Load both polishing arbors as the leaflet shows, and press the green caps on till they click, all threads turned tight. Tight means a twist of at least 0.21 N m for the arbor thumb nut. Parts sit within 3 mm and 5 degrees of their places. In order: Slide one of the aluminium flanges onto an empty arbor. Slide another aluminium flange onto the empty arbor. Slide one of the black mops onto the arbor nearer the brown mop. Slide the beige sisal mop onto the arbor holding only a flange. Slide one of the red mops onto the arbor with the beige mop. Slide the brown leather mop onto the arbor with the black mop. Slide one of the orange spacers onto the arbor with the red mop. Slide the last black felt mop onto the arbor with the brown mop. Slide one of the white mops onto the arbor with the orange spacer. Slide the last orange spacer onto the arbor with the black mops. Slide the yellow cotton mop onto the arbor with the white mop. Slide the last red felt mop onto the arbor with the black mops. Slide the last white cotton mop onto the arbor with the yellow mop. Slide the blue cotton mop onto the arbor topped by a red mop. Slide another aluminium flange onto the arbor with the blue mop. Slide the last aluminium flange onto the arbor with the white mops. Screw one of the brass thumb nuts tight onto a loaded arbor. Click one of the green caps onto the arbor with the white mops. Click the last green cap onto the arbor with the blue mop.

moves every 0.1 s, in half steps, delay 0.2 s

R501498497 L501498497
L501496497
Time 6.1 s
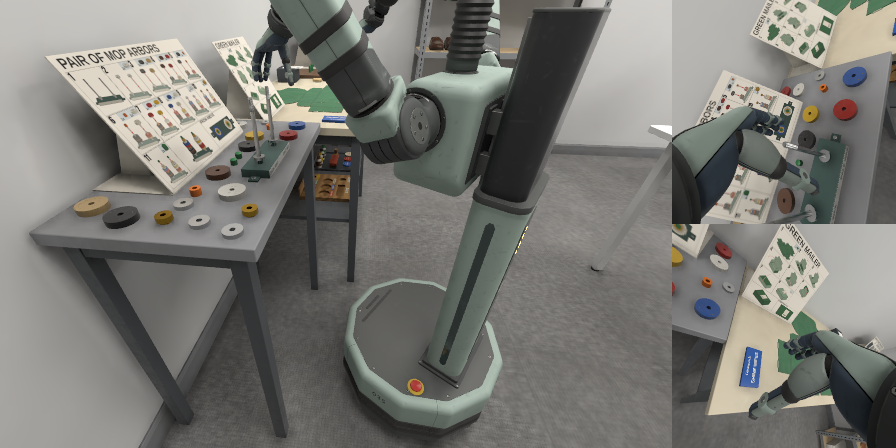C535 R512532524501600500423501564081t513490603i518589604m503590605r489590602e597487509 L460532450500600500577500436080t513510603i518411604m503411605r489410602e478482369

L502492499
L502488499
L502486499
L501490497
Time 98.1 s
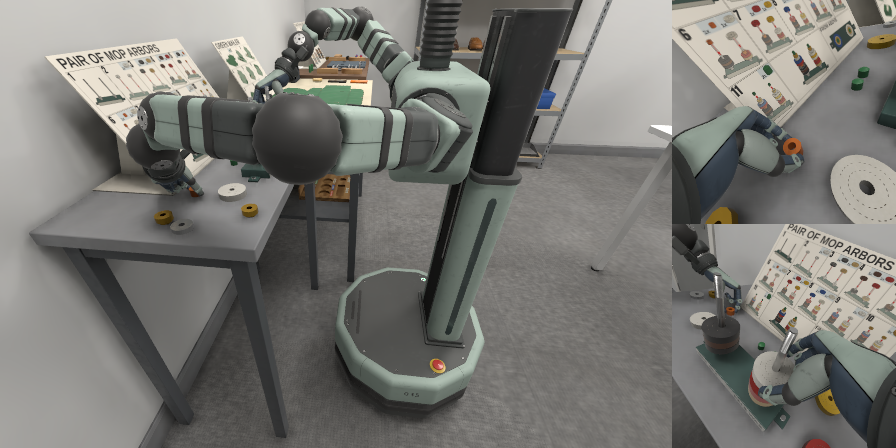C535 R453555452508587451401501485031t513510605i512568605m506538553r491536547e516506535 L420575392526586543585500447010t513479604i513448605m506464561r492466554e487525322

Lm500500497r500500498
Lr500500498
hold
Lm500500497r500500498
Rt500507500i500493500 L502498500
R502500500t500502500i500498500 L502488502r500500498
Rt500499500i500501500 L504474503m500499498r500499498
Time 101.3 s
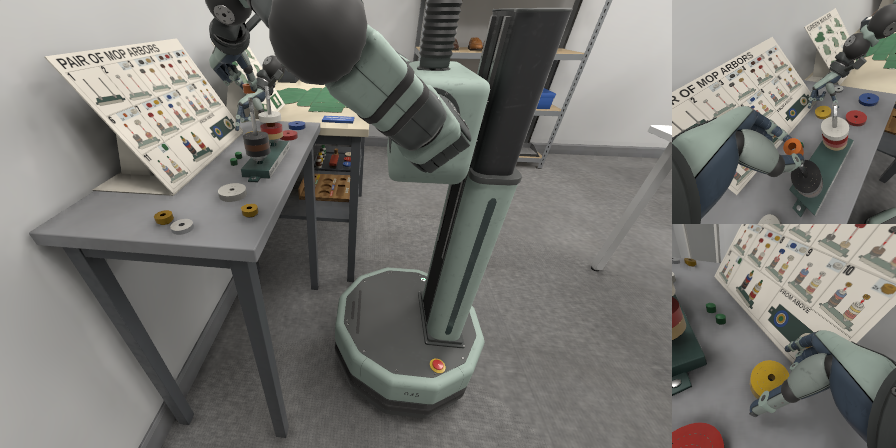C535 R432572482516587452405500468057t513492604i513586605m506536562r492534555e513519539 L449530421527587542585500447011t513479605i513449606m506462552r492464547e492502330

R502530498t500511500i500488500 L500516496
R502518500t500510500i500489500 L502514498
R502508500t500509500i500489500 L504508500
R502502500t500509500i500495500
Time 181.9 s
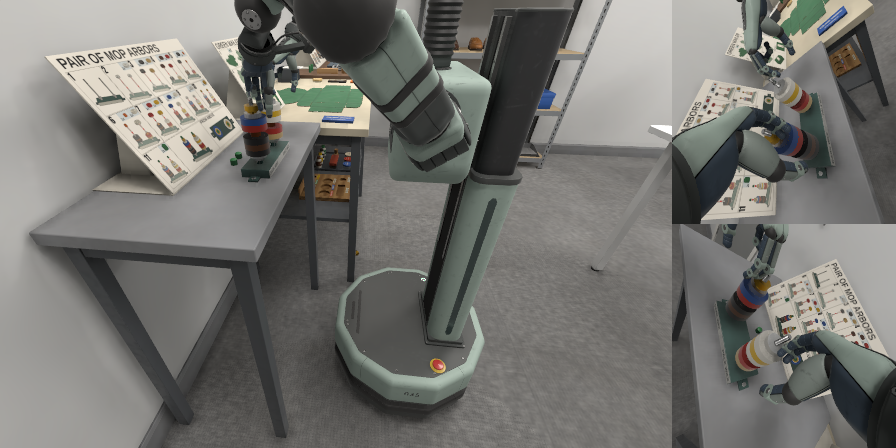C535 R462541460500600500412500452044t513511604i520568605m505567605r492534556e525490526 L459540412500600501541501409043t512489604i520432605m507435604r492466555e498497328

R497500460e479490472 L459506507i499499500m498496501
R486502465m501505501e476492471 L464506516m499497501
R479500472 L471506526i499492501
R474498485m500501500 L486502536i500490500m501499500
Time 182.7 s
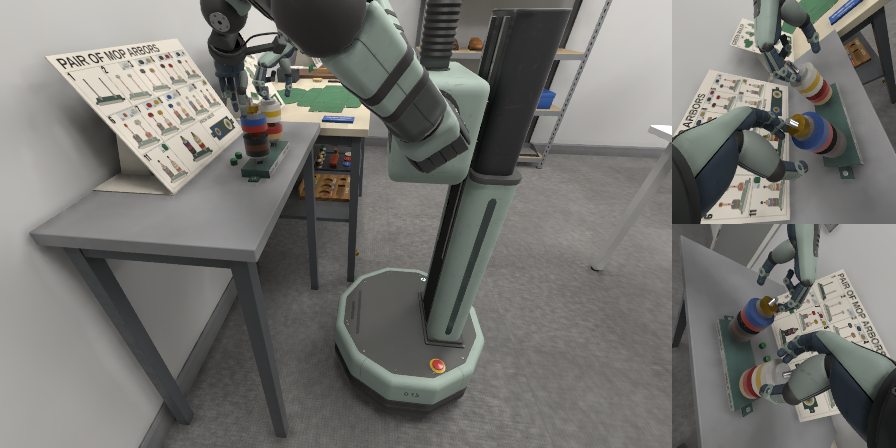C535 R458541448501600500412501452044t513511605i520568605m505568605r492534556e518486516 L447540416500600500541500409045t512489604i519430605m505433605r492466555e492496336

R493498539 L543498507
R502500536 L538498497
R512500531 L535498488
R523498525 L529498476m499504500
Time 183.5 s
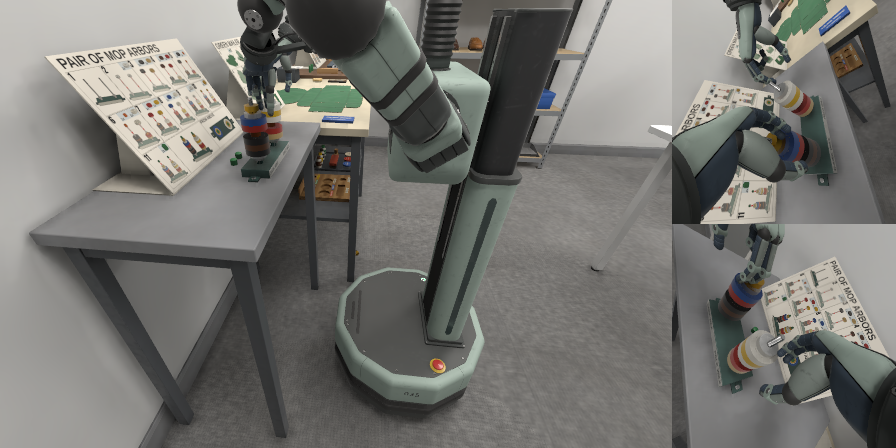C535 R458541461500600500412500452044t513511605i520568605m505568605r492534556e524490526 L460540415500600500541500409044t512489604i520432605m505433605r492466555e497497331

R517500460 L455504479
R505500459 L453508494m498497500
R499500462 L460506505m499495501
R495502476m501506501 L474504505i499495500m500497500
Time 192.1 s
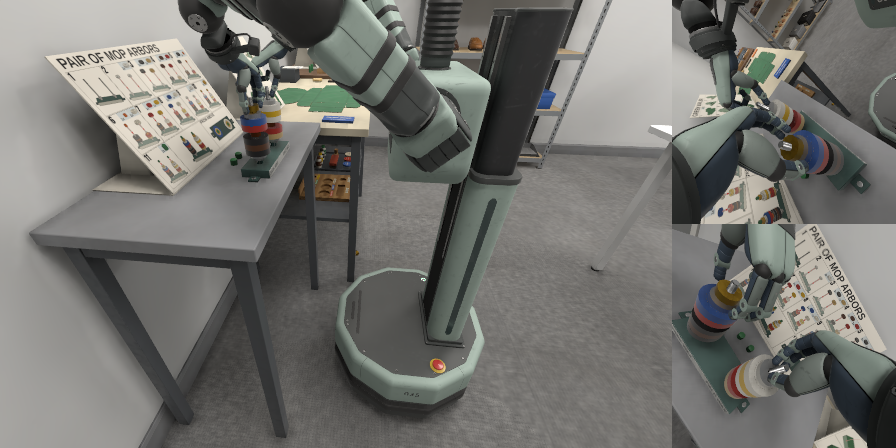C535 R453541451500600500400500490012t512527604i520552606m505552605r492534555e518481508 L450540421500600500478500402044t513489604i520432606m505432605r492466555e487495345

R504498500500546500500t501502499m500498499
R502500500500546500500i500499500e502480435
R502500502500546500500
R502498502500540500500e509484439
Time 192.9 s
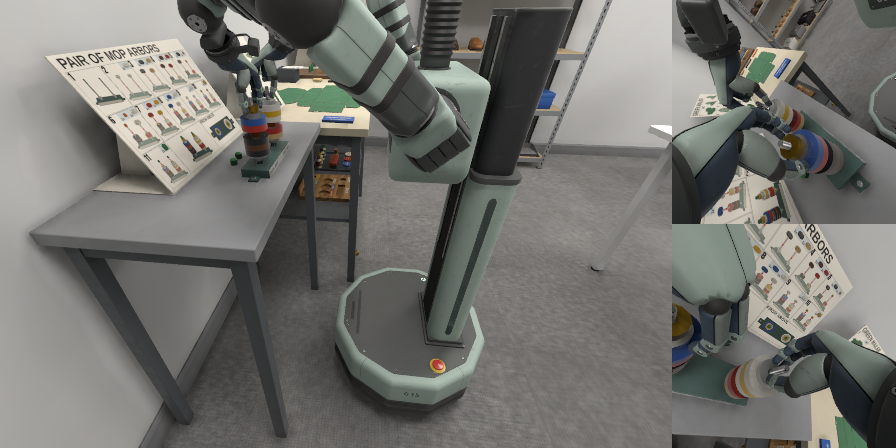C535 R453541451500600500413500549014t513526604i520553606m505553605r492534556e519474484 L450540421500600500478500402044t513489604i520432606m505432605r492466555e487495345

R502500502
hold
hold
hold
hold
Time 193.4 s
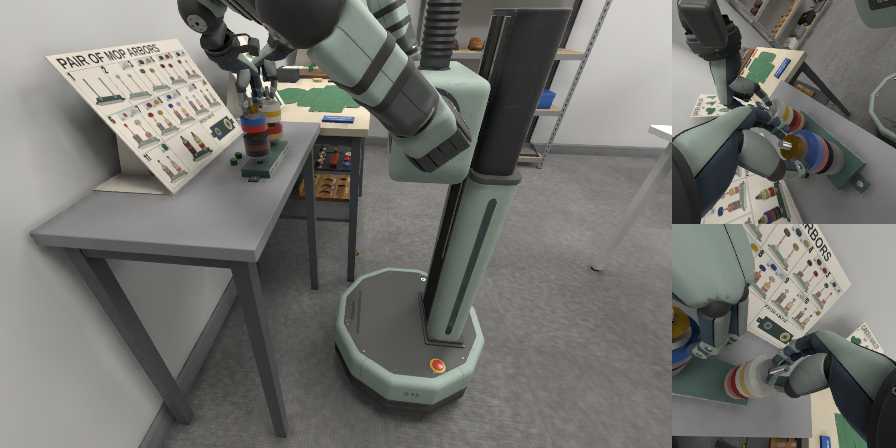C535 R453541451500600500413500550014t513526604i520553606m505553605r492534556e519474483 L450540421500600500478500402044t513489604i520432606m505432605r492466555e487495345

hold
R502500502t500496500i500504500m500504500
Rt500493500i500507500m500507500
R502498502t500490500i500510499m500510500
R502496502t500488500i500511500m500511500
Ri500509500m500509500
R500498502500494500500
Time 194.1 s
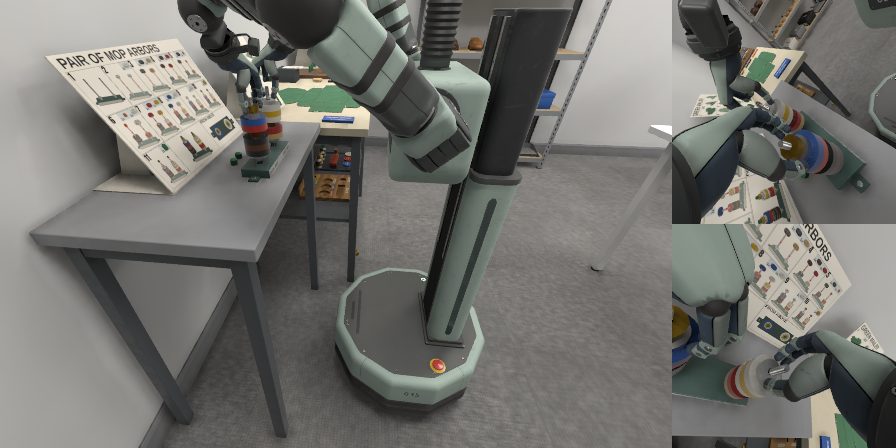C535 R453541451500600500413500550029t513519604i520560605m506561605r492534556e519474483 L450540421500600500478500402044t513489604i520432606m505432605r492466555e487495345

R500498500500462500500
R502498500500426500500
R504498503500408500500
R504500503500404500500
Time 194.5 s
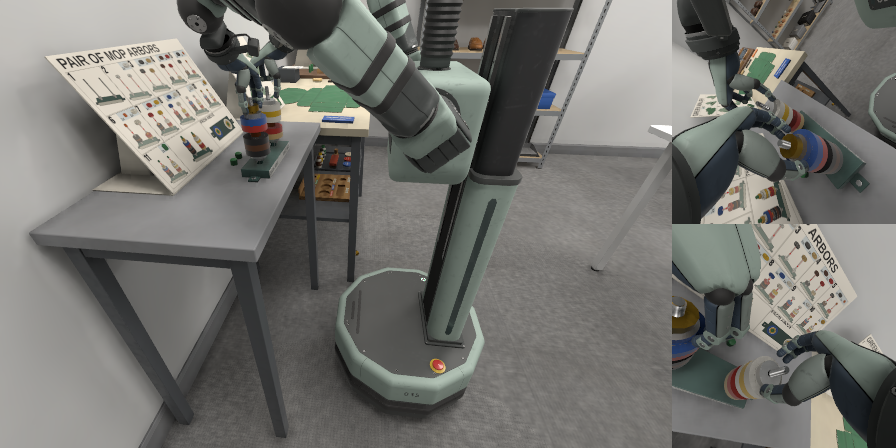C535 R452541451500600500405500532043t513512604i520567605m506568605r492534556e520474487 L450540421500600500478500402044t513489604i520432606m505432605r492466555e487495345

R502500502500404500500
R502498500500404502500
R502498500500404502500
R502498500500410500500
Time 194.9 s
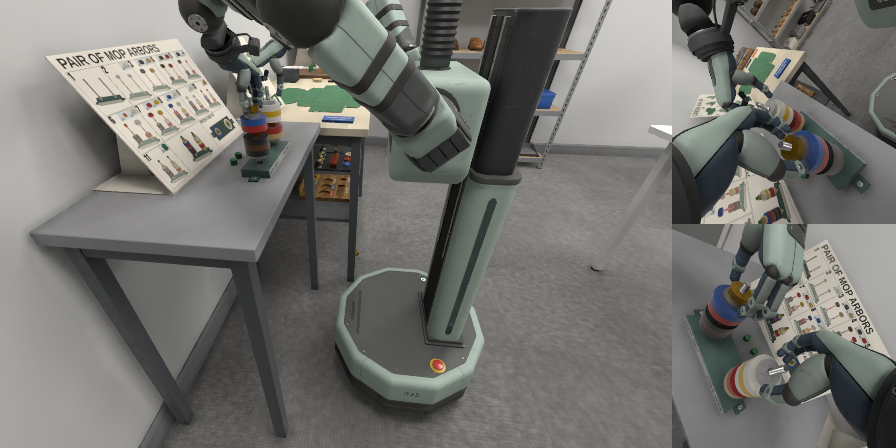C535 R453541451500600500407500463044t513511604i520568605m506568605r492534556e522480509 L450540421500600500478500402044t513489604i520432606m505432605r492466555e487495345

R502498502500444500500
R502498500500480502500
hold
R504498498500500500500
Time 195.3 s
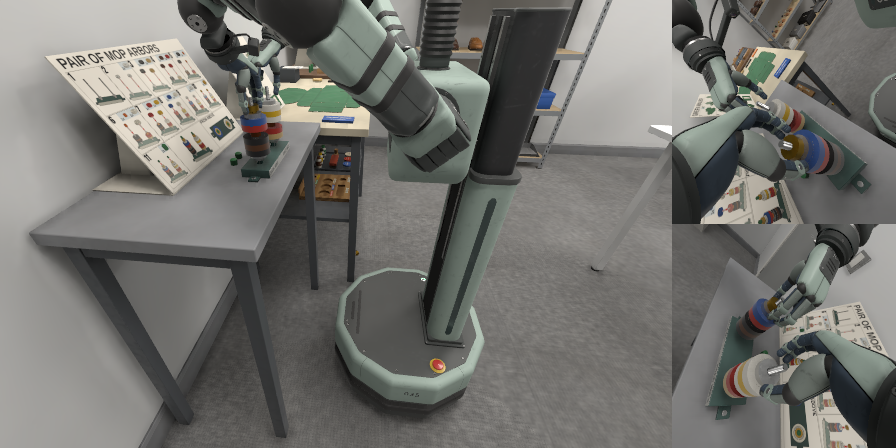C535 R453541451500600500437500422044t513511604i520568605m506568605r492534556e519487519 L450540421500600500478500402044t513489604i520432606m505432605r492466555e487495345

R502500500
hold
hold
hold
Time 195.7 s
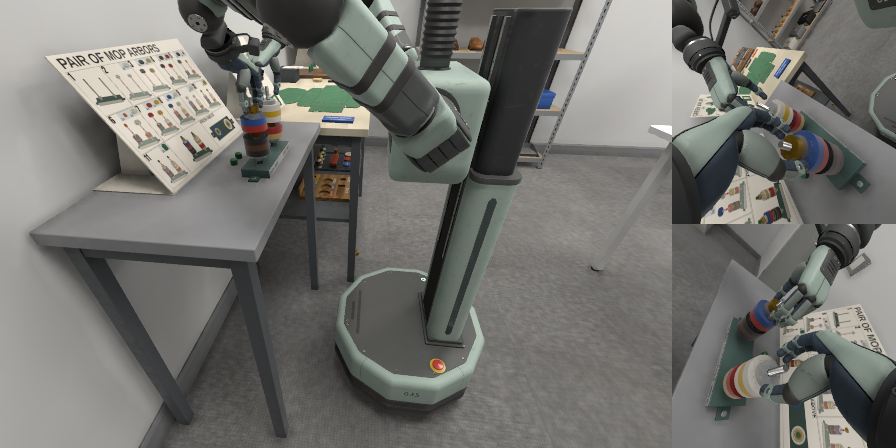C535 R453541451500600500437500422044t513511604i520568605m506568605r492534556e519487519 L450540421500600500478500402044t513489604i520432606m505432605r492466555e487495345

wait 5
Rt500504500i500496500m500497500
R502502500t500508500i500493500m500493500
Rt500511500i500490500m500490500
R502500500500502500500t500511500i500489500m500489500
R502498500500514500500t500502500i500498500m500499500e496500498
R504498500500528500500t501511497i499493498m500494498r500500498
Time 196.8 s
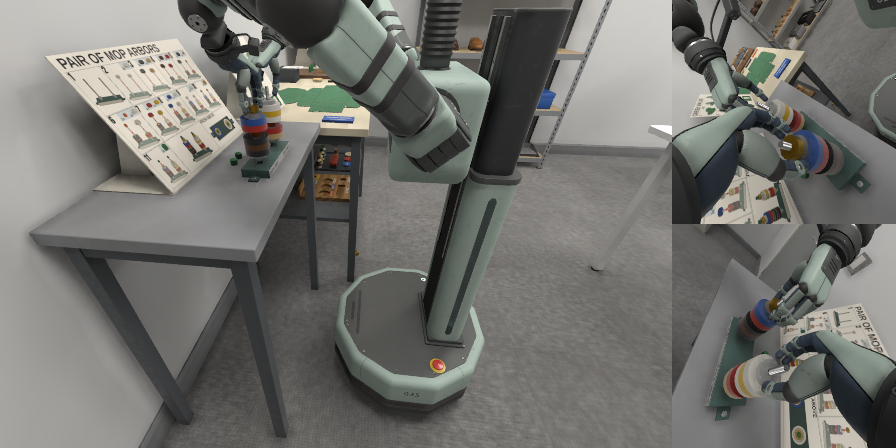C535 R453542451500600500437500422032t513518604i520561606m506562605r492534556e519487519 L450540421500600500478500402044t513489604i520432606m505432605r492466555e487495345

R504500500500534500500t500499500i500497500m500498500r500499500
R502498498500536500500t500502500i500496500m500495500r500499500
R502498498500534500500t500499500i500501500m499500500r500500501
R502500500500534500500t501513497i499494498m499494498r500501498
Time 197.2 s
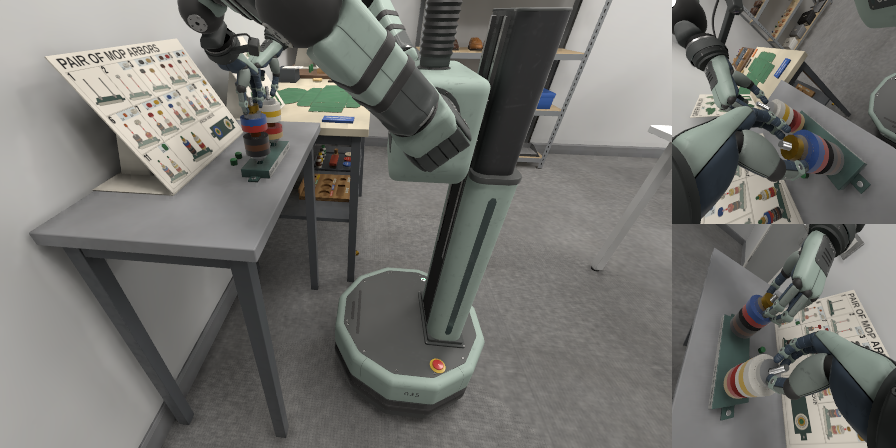C535 R453542451500600500425500434015t513527603i520554605m506555604r492534555e520486518 L450540421500600500478500402044t513489604i520432606m505432605r492466555e487495345

R502500500500536500500t500500501i500499500m500499500r500501500
R502498500500536500500t500502500i500498500m500498500
R502498500500536502500t501510496i499495498m500496498r500500499
R502500500500534500500t500498501i500501501m500501501r500500501
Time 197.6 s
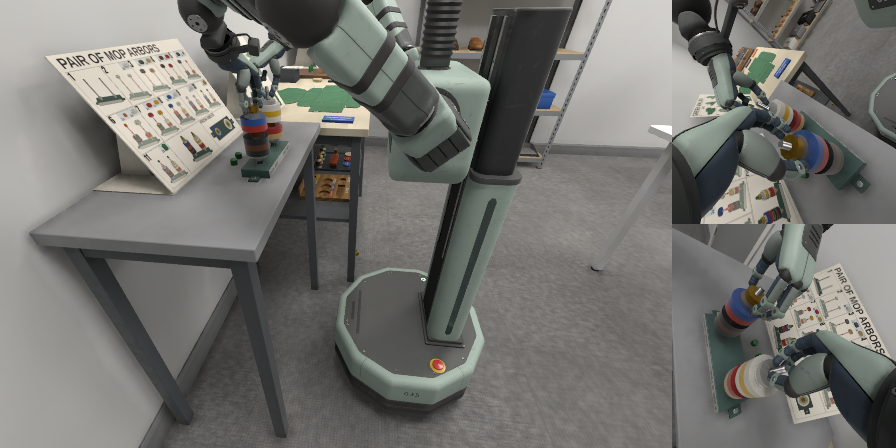C535 R453542451500600500410500455009t513530603i519550604m505551604r492534554e521482514 L450540421500600500478500402044t513489604i520432606m505432605r492466555e487495345

R502500500500534500500t499496501
R500498500500536500500t499494502
R500498500500540500500t499497501
R502498500500544500500t500499500
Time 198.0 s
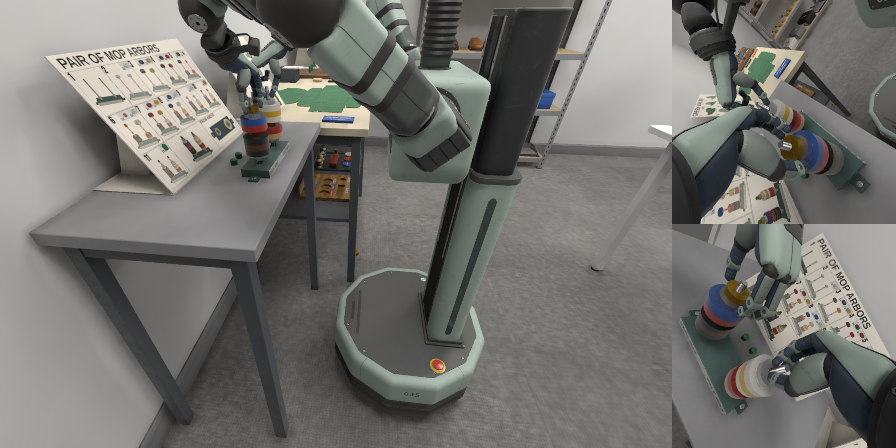C535 R453542451500600500402500480010t513528604i519551605m505551605r492534555e522479507 L450540421500600500478500402044t513489604i520432606m505432605r492466555e487495345

R504500500500546500500e490490449
R502500500500546500500t500501500
R502500502500546500500
R502498502500546500500
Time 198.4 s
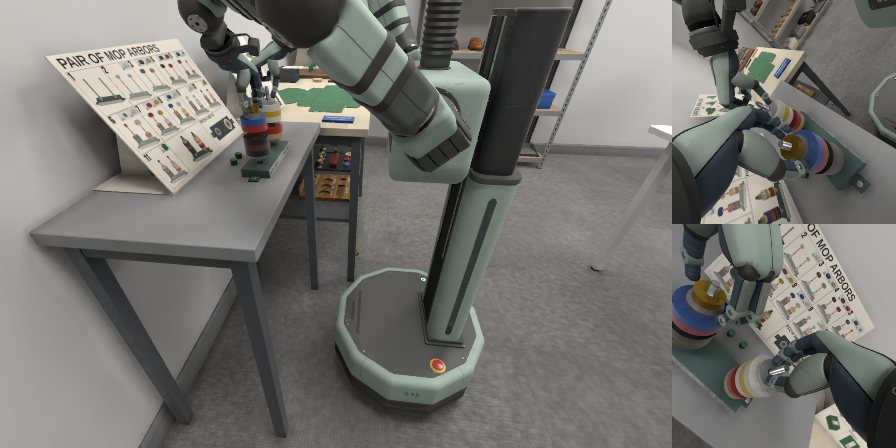C535 R453541451500600500401500512014t512526604i520552606m505553605r492534556e521475497 L450540421500600500478500402044t513489604i520432606m505432605r492466555e487495345

R502498500500540500500
R502498500500530500500
R502500502500516500500
hold
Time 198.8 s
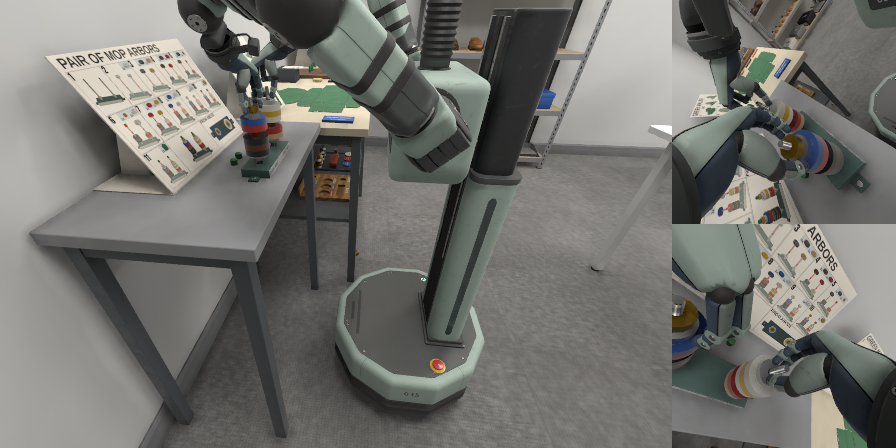C535 R453541451500600500410500543014t512526605i520552606m505553605r492534556e520474486 L450540421500600500478500402044t513489604i520432606m505432605r492466555e487495345

hold
hold
Rt500499500i500502500m500501500
R502500500t500495500i500505500m500505500
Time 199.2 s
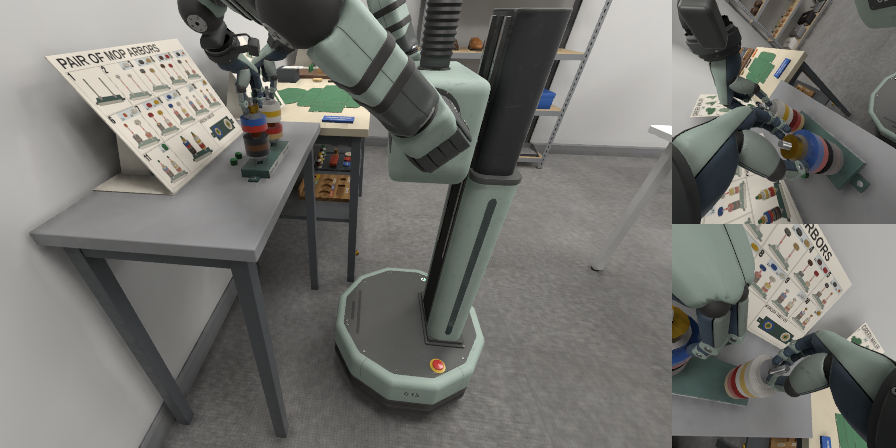C535 R453542451500600500413500550014t512526605i520552606m505553605r492534556e519474483 L450540421500600500478500402044t513489604i520432606m505432605r492466555e487495345

R502498502t500492500i500508500m500508500
R502496502t500489500i500510500m500510500
Rt500489500i500511500m500511500
R502498500500494500500
R502498500500462500500t500495500
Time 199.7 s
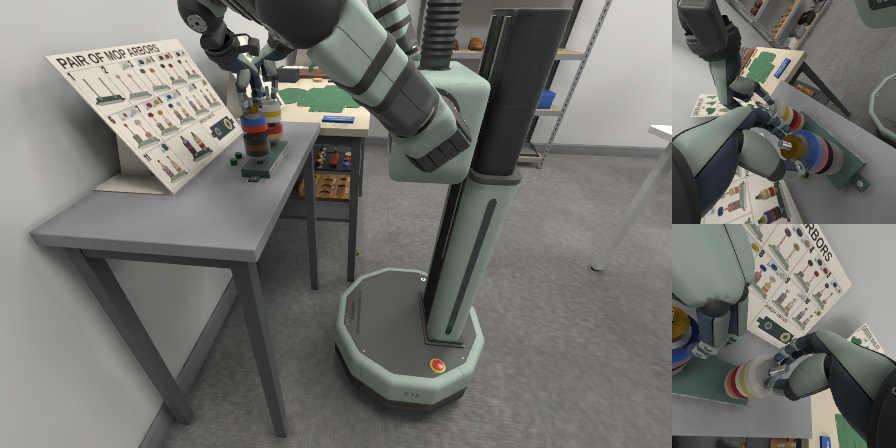C535 R453541451500600500413500549028t512519605i520559606m505560605r492534556e520474483 L450540421500600500478500402044t513489604i520432606m505432605r492466555e487495345

R502498500500426500500
R504498503500408502500
R502500504500404502500
R502500500500404500500e492544600
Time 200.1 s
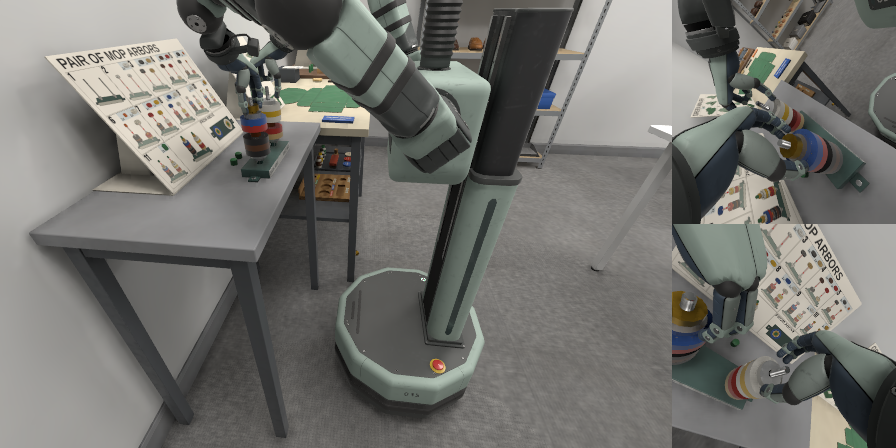C535 R453541451501600500403500524043t512512605i520567606m505567605r492534556e521474492 L450540421500600500478500402044t513489604i520432606m505432605r492466555e487495345

R502498500500406500500
R502498500500406500500
R502498502502410502500
R502498502500444502500
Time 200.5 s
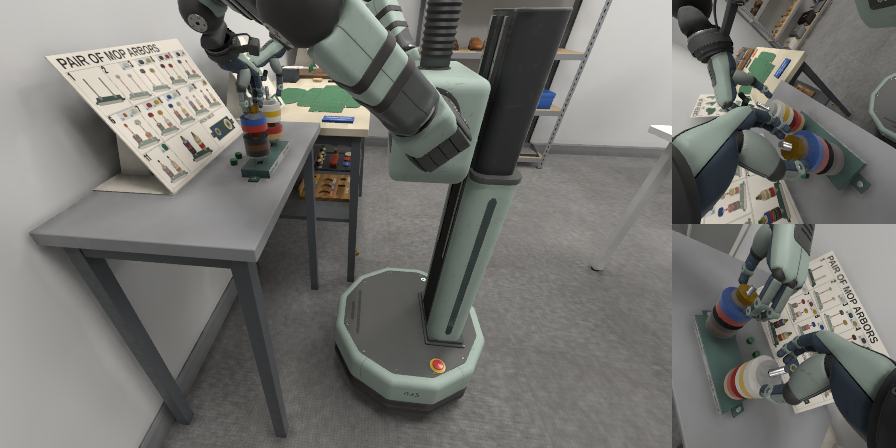C535 R453541451500600500411500455043t512511605i520567606m505567605r492534556e521482513 L450540421500600500478500402044t513489604i520432606m505432605r492466555e487495345

R502498500500480500500
hold
R502500498500500500500
R502500500
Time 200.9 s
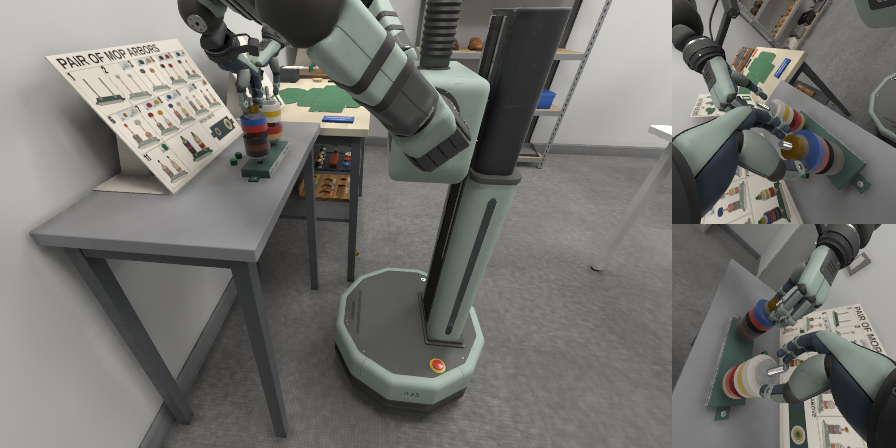C535 R453541451500600500437500422043t512511605i520567606m505567605r492534556e519487519 L450540421500600500478500402044t513489604i520432606m505432605r492466555e487495345

hold
hold
hold
R502500500t500503500i500498500m500498500
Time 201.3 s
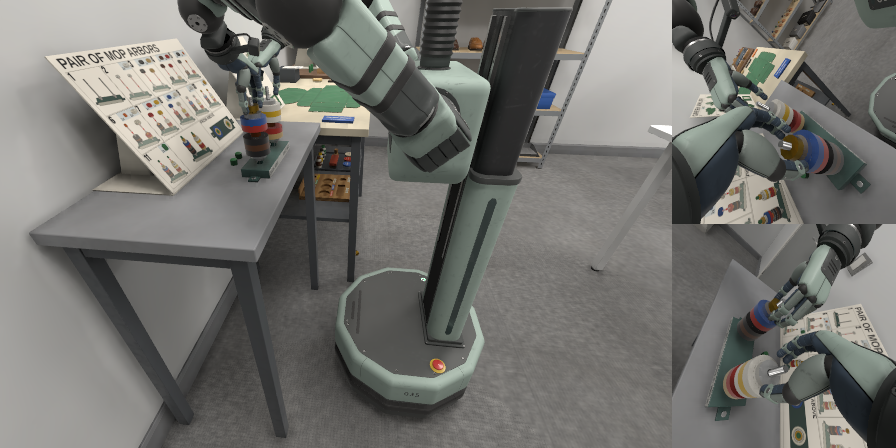C535 R453541451500600500437500422043t512511605i520567606m505567605r492534556e519487519 L450540421500600500478500402044t513489604i520432606m505432605r492466555e487495345

R502502502t500507500i500494500m500495500
Rt500510500i500491500m500491500
R502500502500502500500t500511500i500489500m500489500
R504500500500514500500t500505500i500494500m500490500
R504500500500528500500t500504500i500494500m500495500
R502498498500534500500t500502499i500497499m500499499
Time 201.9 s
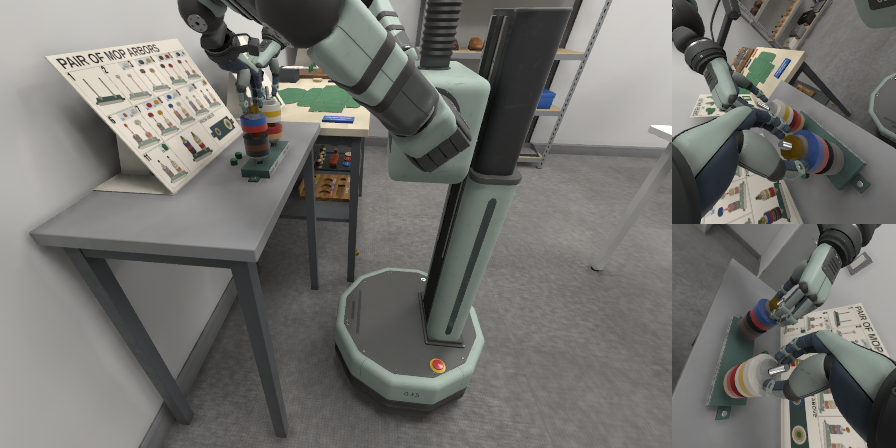C535 R453542451500600500437500422027t512520605i520559606m505560605r492534556e519487519 L450540421500600500478500402044t513489604i520432606m505432605r492466555e487495345

R502498498500534500500t501512497i499492498m500496498r500500498
R502498500500536500500t500502500i500499500m500498500r500499500e500490484
R502500500500536500500t501505499i500497500m500497500
R502500500500536500500t501512496i499494498m500494498r500500498
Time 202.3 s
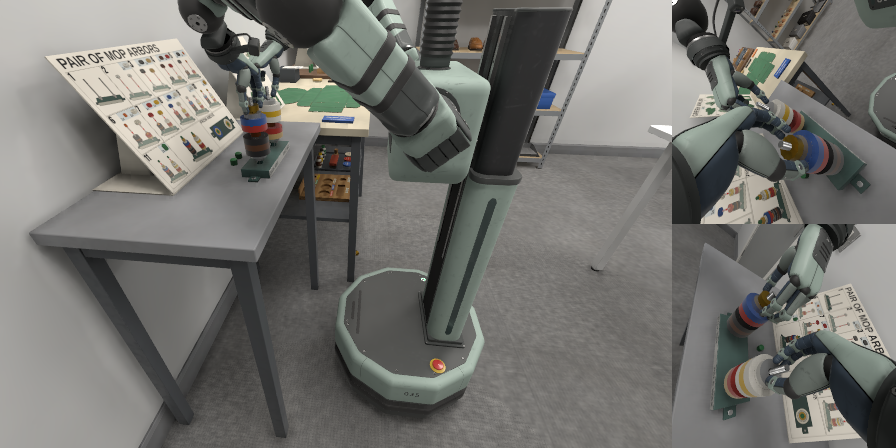C535 R453542451500600500421500438015t513525604i519552605m505554605r492534555e521485517 L450540421500600500478500402044t513489604i520432606m505432605r492466555e487495345

R502498500500534502500t500498500i501501500m500501500r500501500
R502498498500534502500t499496502m500502501
R500498498500536500500t499494502i501505502
R500498500500536500500t500497501i500502501r500500501
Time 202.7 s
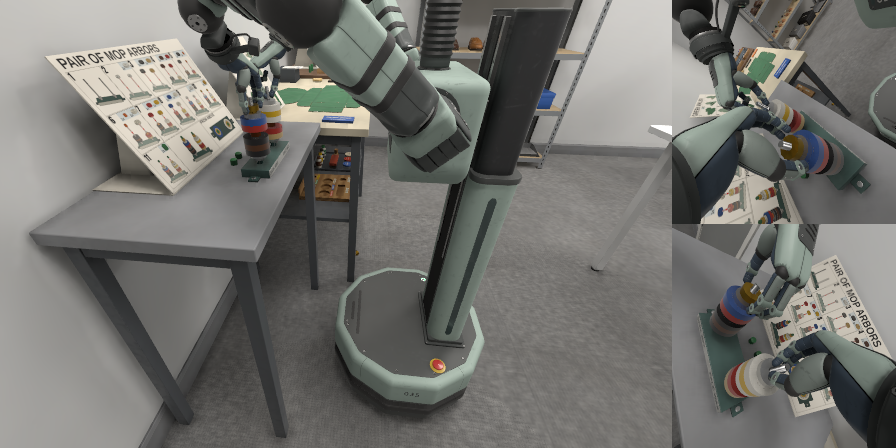C535 R453542451500600500408500461005t513531603i519548604m505549603r492534554e521482513 L450540421500600500478500402044t513489604i520432606m505432605r492466555e487495345

R502498500500536500500i500501500
R504500500500538500500
R504500500500544500500
R502500500500546500500
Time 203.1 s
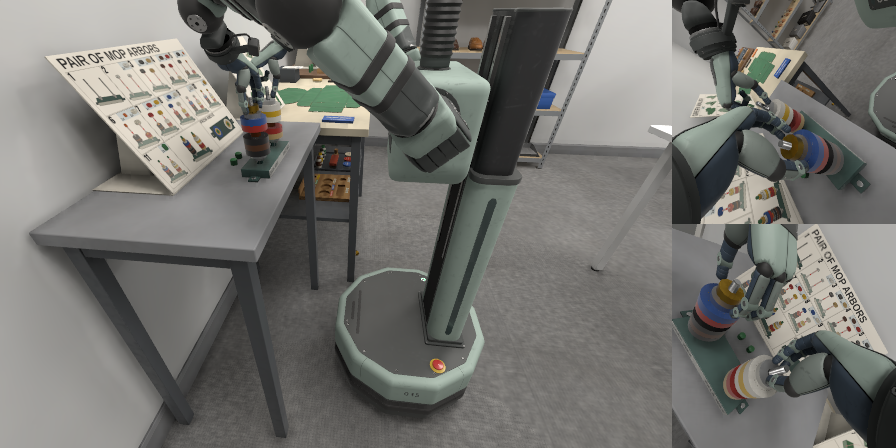C535 R453542451500600500401500487015t512525605i520553606m505553605r492534555e522478505 L450540421500600500478500402044t513489604i520432606m505432605r492466555e487495345

R502498500500546500500
R502498502500546500500
R502498502500546500500
R502500502500540500500e484500454
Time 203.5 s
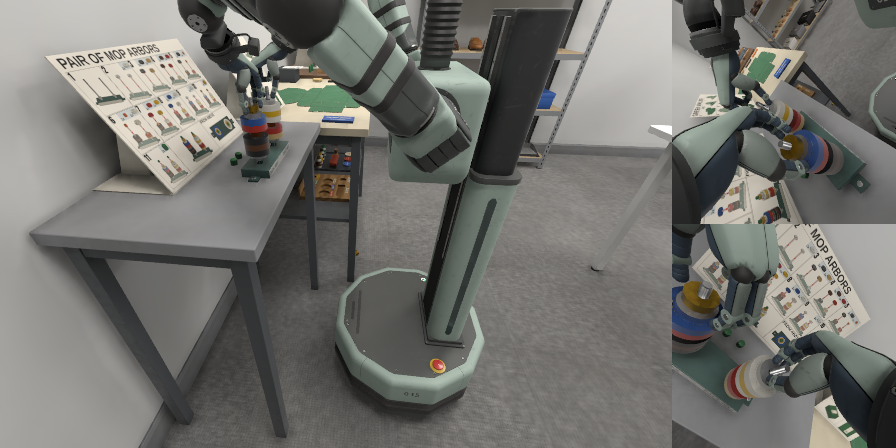C535 R453542451500600500402500520015t513526605i520553605m505553605r492534556e521475494 L450540421500600500478500402044t513489604i520432606m505432605r492466555e487495345

R502500500500530500500
R502500502500516500500
R502500502500506500500
R502498502
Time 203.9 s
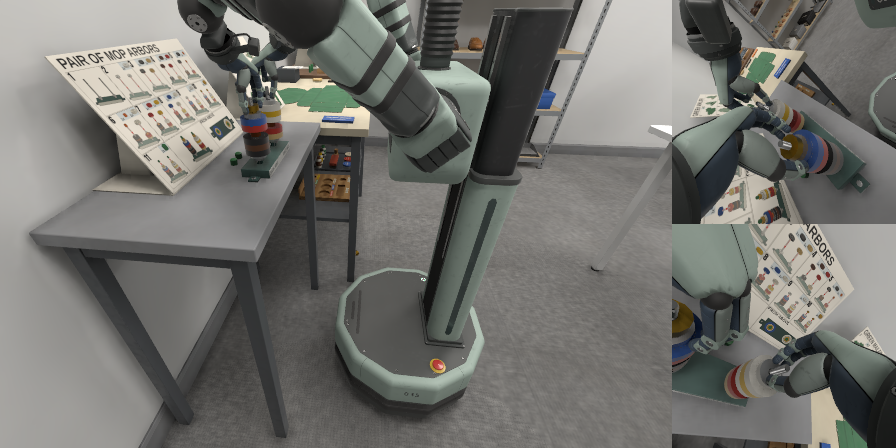C535 R453542451500600500412500547015t513526605i520553605m505553605r492534556e519474484 L450540421500600500478500402044t513489604i520432606m505432605r492466555e487495345

hold
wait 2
R502500502t500497500i500503500m500504500
Rt500494500i500507500m500507500
Rt500490500i500510500m500510500
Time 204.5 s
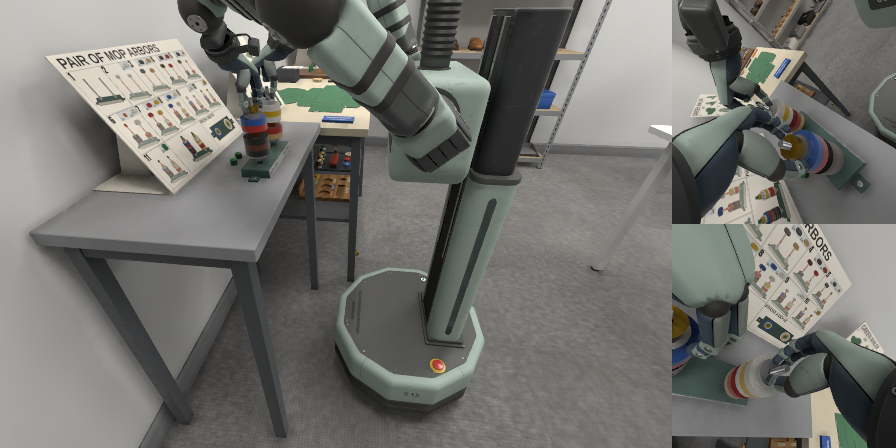C535 R453542451500600500413500550015t513526605i520553605m505553605r492534556e519474483 L450540421500600500478500402044t513489604i520432606m505432605r492466555e487495345

R502496500t500489500i500511500m500511500
Rt500490500i500509500m500509500
R502496500500494500500t500494500
R502498500500460500500
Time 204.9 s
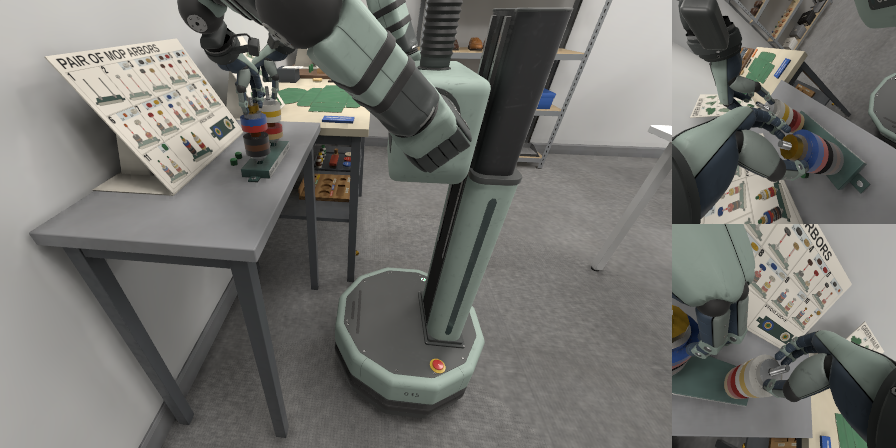C535 R453542451500600500413500550032t512517605i520562605m505562605r492534556e519474483 L450540421500600500478500402044t513489604i520432606m505432605r492466555e487495345

R502498502500426500500
R504498503500408500500
R504498503500404500500
R502498500500404502500
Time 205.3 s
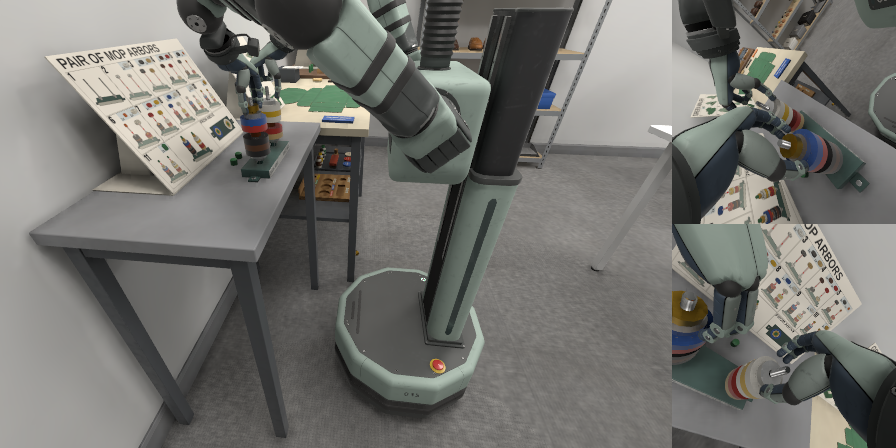C535 R453541451500600500403500524044t512511605i520567605m505568605r492534556e521475493 L450540421500600500478500402044t513489604i520432606m505432605r492466555e487495345

R502498500500404502500e488550586
R502500500500404500500
R502498502500410500500
R502498502500444502500
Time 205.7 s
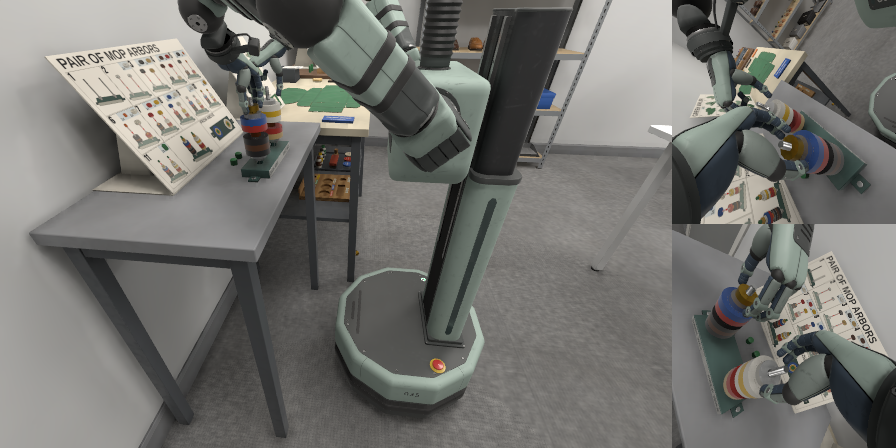C535 R453541451500600500411500455044t512511605i520567605m505568605r492534556e521482513 L450540421500600500478500402044t513489604i520432606m505432605r492466555e487495345

R502498500
hold
R502498500500500500500
R502500500
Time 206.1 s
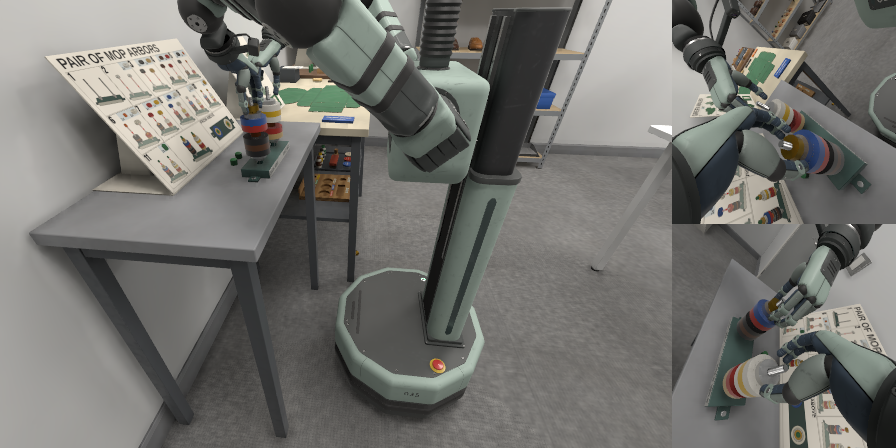C535 R453541451499600500437499422044t512511605i520567605m505568605r492534556e519488519 L450540421500600500478500402044t513489604i520432606m505432605r492466555e487495345

hold
hold
R502498500
hold
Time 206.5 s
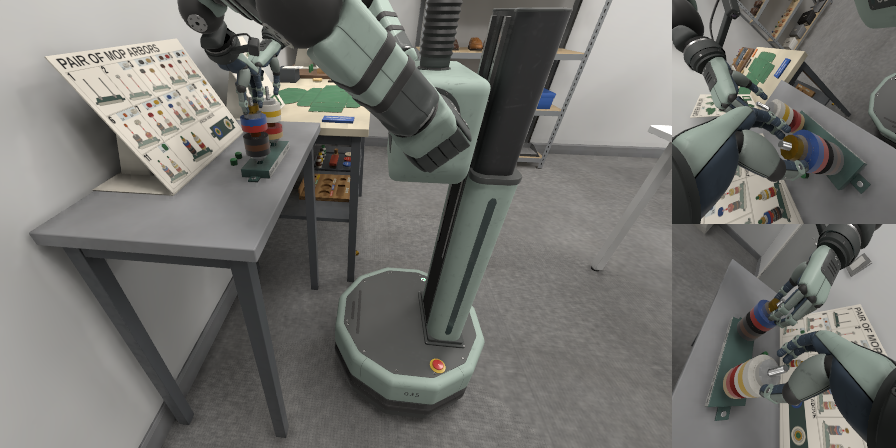C535 R453541451500600500437500422044t512511605i520567605m505568605r492534556e519488519 L450540421500600500478500402044t513489604i520432606m505432605r492466555e487495345

hold
R502500500t500504500i500498500m500498500
Rt500507500i500495500m500495500
R504502500t500510500i500491500m500491500
R504500500500502500500t500511500i500489500m500489500
R502500500500514500500t500502500i500494500m500494500
R502498500500528500500t501508498i499496499m500496499r500500499
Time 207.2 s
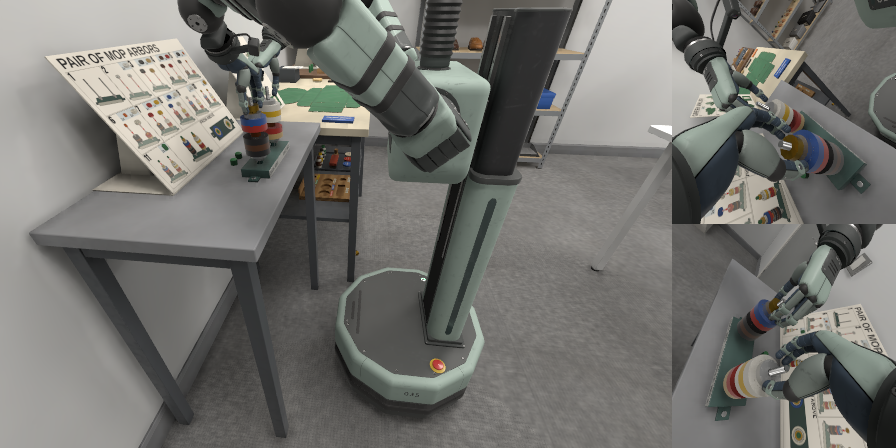C535 R453542451500600500437500422030t512519605i520561605m505561605r492534556e519488519 L450540421500600500478500402044t513489604i520432606m505432605r492466555e487495345

R502498500500534500500t500500499i500499500m500499500r500499500
R502498500500534500500t500504500i500496500m500496500
R502500498500536500500t500506499i500496500m500496499r500500499
R502500498500536500500t502518494i499491497m500491496r500500498
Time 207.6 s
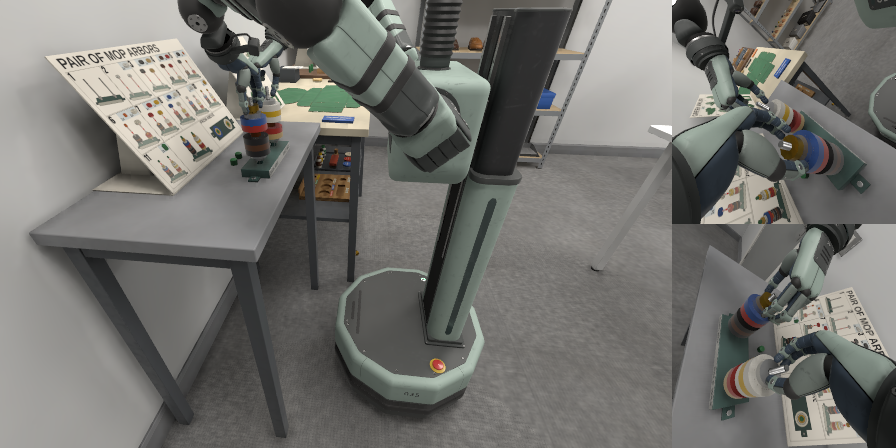C535 R453541451500600500423500436019t513524604i520556605m505556605r492534555e520486518 L450540421500600500478500402044t513489604i520432606m505432605r492466555e487495345

R502500500500534500500t500499500i500499500m500499500r500501500
R502498500500536500500t500501500i500499500m500499500r500500501
R500498500500536500500t501509497i500497499m500497499r500500499
R502500500500534500500t502519493i499491497m500492497r500500497e495488472
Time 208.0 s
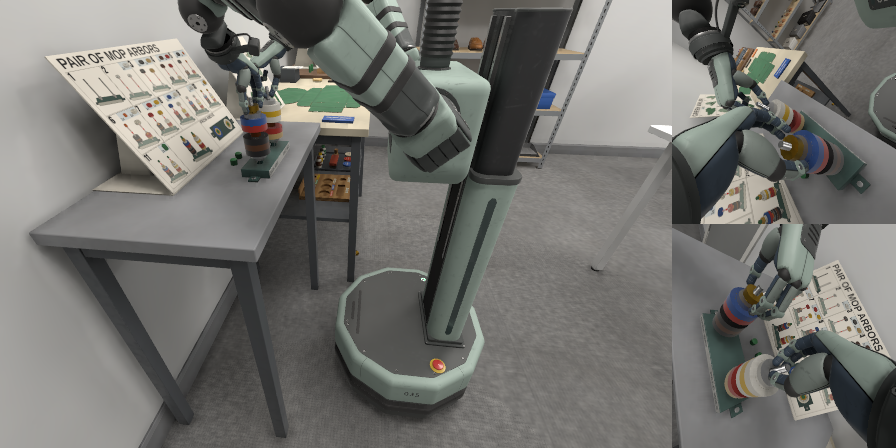C535 R453542451500600500409500458008t513530603i519550604m505550604r492534554e521482514 L450540421500600500478500402044t513489604i520432606m505432605r492466555e487495345

R502500500500534500500t499496502i500503501m500502502r500500501
R500498498500536502500t499493502m500505503r500500502
R498498498500540500500t499491502i501507502m500506502
R500500500500544500500t500495501i500503501
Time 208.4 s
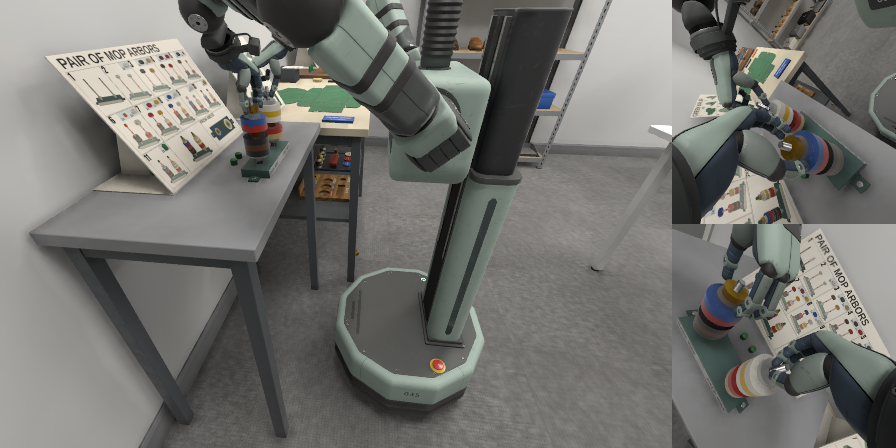C535 R453541451500600500401500483006t513531603i520549604m505549604r492534554e521479508 L450540421500600500478500402044t513489604i520432606m505432605r492466555e487495345

R504500502500546500500t500499500m500501500
R504498502500548500500i500499500
R502498500500548500500t500502500
R502500500500544500500
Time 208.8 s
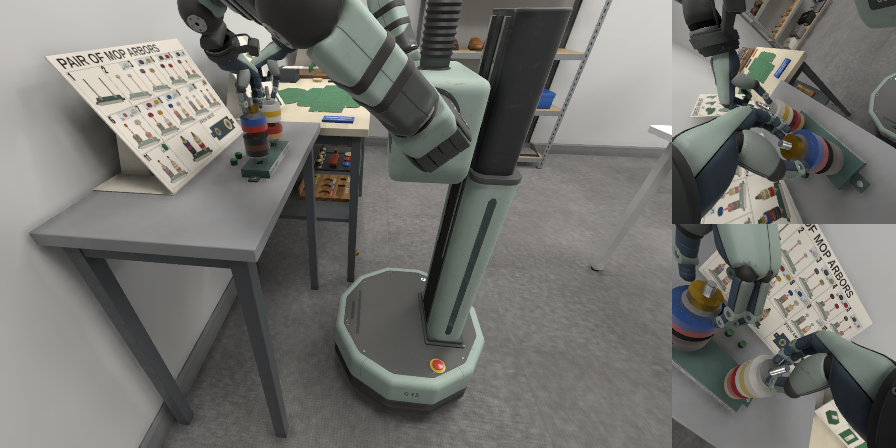C535 R453542451500600500401500516016t512525605i520554606m505553605r492534555e521475497 L450540421500600500478500402044t513489604i520432606m505432605r492466555e487495345

R502500500500538500500
R502498502500530500500
R502498502500516500500
hold
